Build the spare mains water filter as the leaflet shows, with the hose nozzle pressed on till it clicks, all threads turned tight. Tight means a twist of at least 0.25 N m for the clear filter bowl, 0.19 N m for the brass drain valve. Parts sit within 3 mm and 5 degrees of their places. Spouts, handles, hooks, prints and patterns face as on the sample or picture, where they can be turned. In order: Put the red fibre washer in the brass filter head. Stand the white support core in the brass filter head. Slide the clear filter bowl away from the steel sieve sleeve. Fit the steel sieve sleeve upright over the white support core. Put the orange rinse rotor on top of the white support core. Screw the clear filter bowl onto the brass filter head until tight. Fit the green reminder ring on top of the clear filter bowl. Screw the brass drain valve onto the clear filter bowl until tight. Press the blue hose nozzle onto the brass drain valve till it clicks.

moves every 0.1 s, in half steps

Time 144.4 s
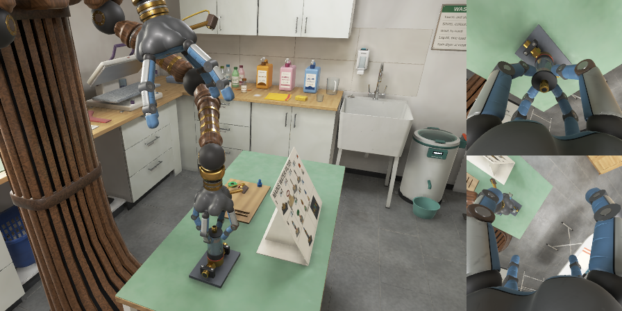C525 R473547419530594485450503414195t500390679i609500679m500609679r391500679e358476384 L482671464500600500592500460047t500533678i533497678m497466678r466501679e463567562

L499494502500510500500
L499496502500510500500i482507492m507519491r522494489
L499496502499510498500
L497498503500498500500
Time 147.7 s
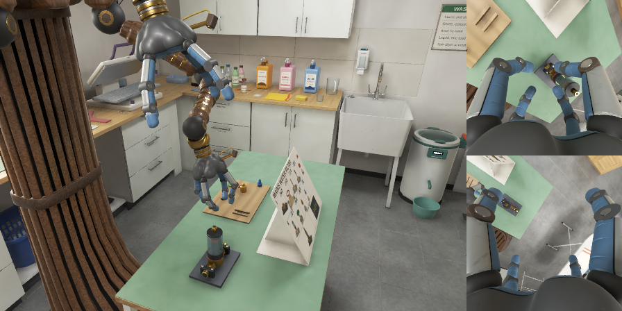C525 R473547419531594485450503414195t500390679i609500679m500609679r391500679e357476384 L486660495529594483589467468063t500541679i541500679m500458679r458500679e468570609

L506532602481490476500
L506530602482490480500
L507530604485490483500
L509530603486490487500
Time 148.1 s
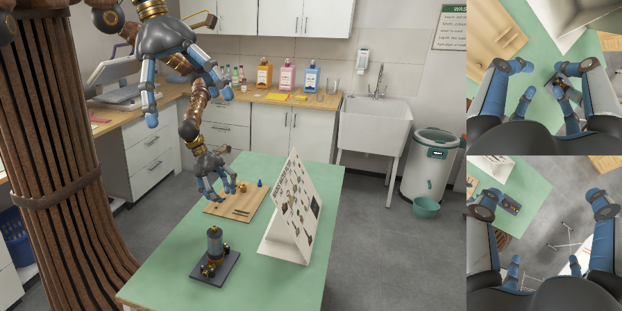C525 R473547419531594485450503414195t500390679i609500679m500609679r391500679e357476384 L489668519546584473584448482063t500541679i541500679m500458679r458500679e457576635

L511530603490488492500
L509530603491488498500
L510528601495490503500
L513528602499490511500
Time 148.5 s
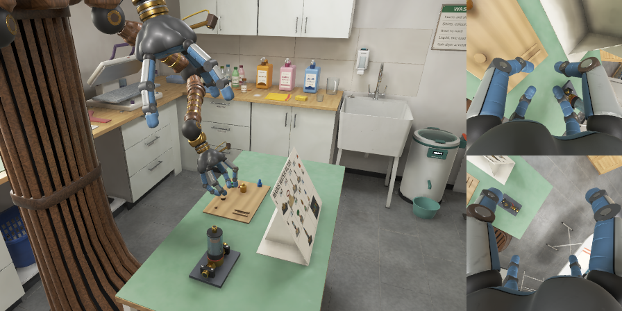C525 R473547419531594485450503414195t500390679i609500679m500609679r391500679e357477384 L491674541549583472585447492063t500541679i541500679m500458679r458500679e447576655

L512528600502490516500e487466553
L512528600505490519500
L512526598506490523500
L513526598509490527500
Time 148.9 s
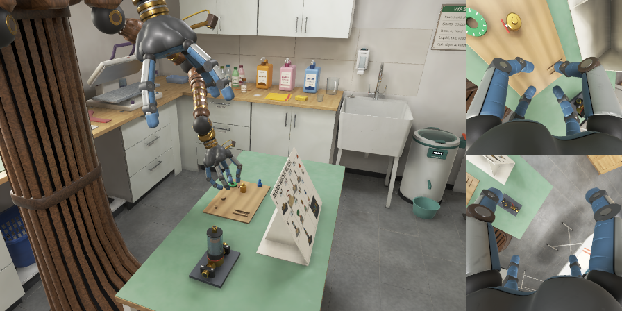C525 R473547419530594485450503414195t500390679i609500679m500609679r391500679e358477384 L494681563538590478592461497063t500541679i541500679m500458679r458500679e445566666

L514526600514490529500e541434506
L513526598514490531500e546436494
L513524596515490533500e543446489
L514524593517492533500e522474490
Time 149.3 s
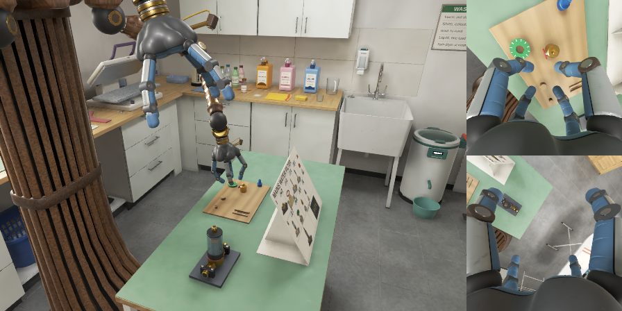C525 R474547419530594485450503414195t500390679i609500679m500609679r391500679e358477384 L496687583520597489598480501063t500541679i541500679m500458679r458500679e452553668

L512528592516494531500e497510497
L507532583515494525500e492524494
L504536555510496516500
L502534524506498509500
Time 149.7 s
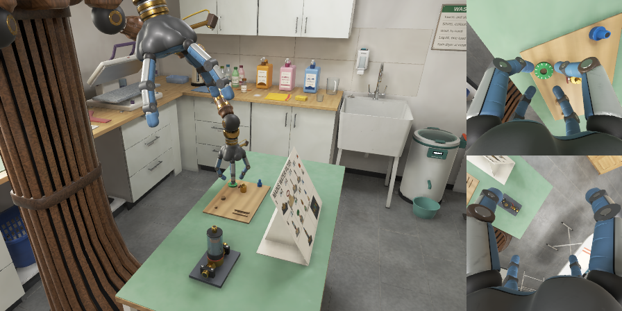C525 R473547419530594485450503414195t500390679i609500679m500609679r391500679e357477384 L498695600501600499600499505063t500541679i541500679m500458679r458500679e451556667

L500520506
L498504501
hold
hold
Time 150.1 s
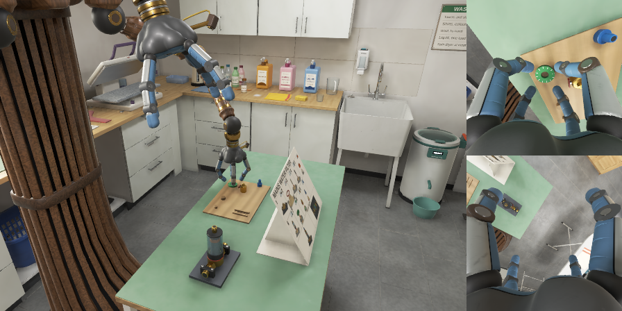C525 R473547419530594485450503414195t500390679i609500679m500609679r391500679e357477384 L498697601500600500600500505063t500541679i541500679m500458679r458500679e451558665

hold
hold
L498500499
L497500497
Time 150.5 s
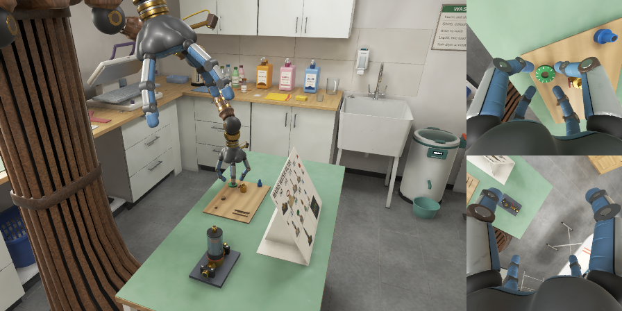C525 R473547419530594485450503414195t500390679i609500679m500609679r391500679e357477384 L498697601500600500600500505063t500541679i541500679m500458679r458500679e452558665

hold
hold
L495512495500498500500t500498500i499500500m500501500r502500500
L494526491500496500500t500494500i496500500m500505500r506500500
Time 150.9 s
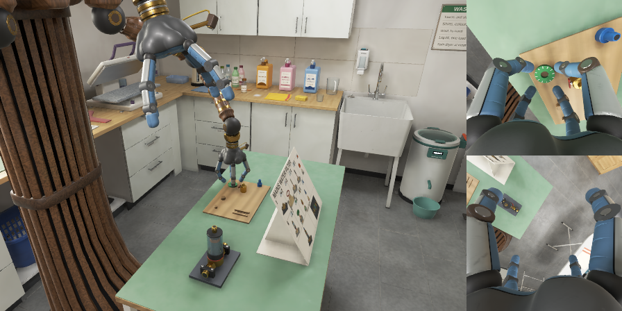C525 R473547419530594485450503414195t500390679i609500679m500609679r391500679e357477384 L497699600500600500600500506062t500540679i541500679m500459679r459500679e451559665

L494524493500496500500
L498512499t500494500i496500500m500505500r506500500
L498504501t500495500i495500500m500505500r506500500
Lm500505500
